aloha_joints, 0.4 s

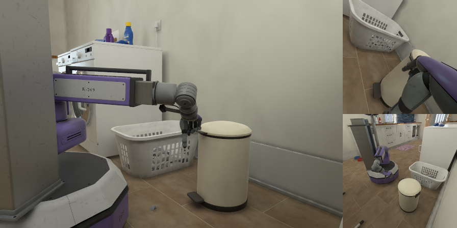R joints 92 87 42 45 -87 -90, 167 -517 354, 14 -1 -99, 99 -8 14, 65, tips 15 -10 122, 16 103 119, 6 37 87, -9 31 79, -18 32 71. Torso joints 61. Camera -727 -575 582, 98 13 -14, 14 -99 1
[1.612, 1.524, 0.042, 0.788, -1.511, -1.576, 0.70, 0.015, -0.010, 0.122, 0.016, 0.103, 0.119, 0.006, 0.037, 0.087, -0.009, 0.031, 0.079, -0.018, 0.032, 0.071, 0.061]

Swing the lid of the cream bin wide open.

[1.647, 1.260, 0.020, 1.306, -1.246, -1.800, 0.70, 0.015, -0.010, 0.122, 0.016, 0.103, 0.119, 0.007, 0.037, 0.087, -0.009, 0.031, 0.078, -0.018, 0.032, 0.071, 0.061]
